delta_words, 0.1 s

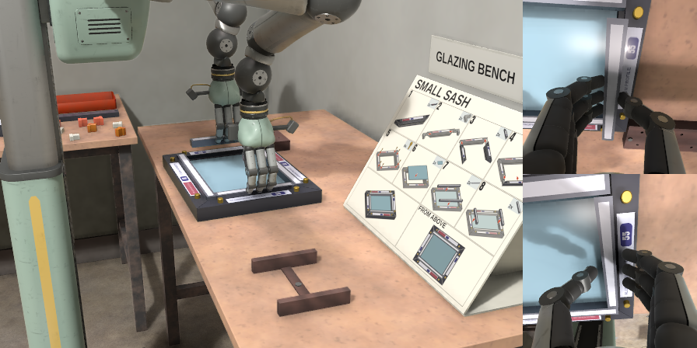R -18 491 1260, 1 100 -1, 33 -1 -94, 33, tips 0 -26 145, 23 25 147, 0 24 147, -23 25 147. L -99 467 1527, 0 100 0, -31 0 95, 15, tips 0 18 144, 23 -14 146, 0 -14 146, -23 -14 147. Base. Camera 548, 0 35 94, 100 1 0

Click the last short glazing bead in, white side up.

R right 0 open 1t500500499i500500500m500500500r500501500 L left 2 down 1 near 1 tipaway 0 close 14t500480491i500511496m500511496r500512496 B500500500
